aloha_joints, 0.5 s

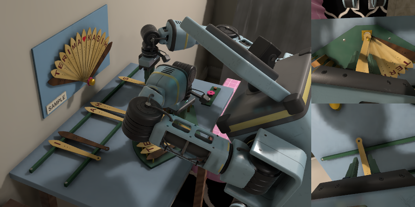R joints 135 33 -92 71 -84 94 -142, 644 -249 844, 0 -1 -100, 1 100 -1, 29. L joints 143 13 -93 109 105 -85 80, 411 -14 852, -1 -1 -100, 26 97 -1, 28. Torso joints 249. Base. Camera 45 1042 1700, 33 -75 -57, -91 -42 3
[2.489, 0.221, -1.626, 1.894, 1.839, -1.484, 1.391, 0.26, 2.351, 0.582, -1.614, 1.231, -1.474, 1.648, -2.482, 0.27, 0.249, 0.000, 0.000, 0.000]

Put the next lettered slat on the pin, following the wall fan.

[2.508, 0.224, -1.599, 1.857, 1.867, -1.518, 1.358, 0.27, 2.351, 0.581, -1.614, 1.230, -1.474, 1.648, -2.483, 0.27, 0.249, 0.000, 0.000, 0.000]
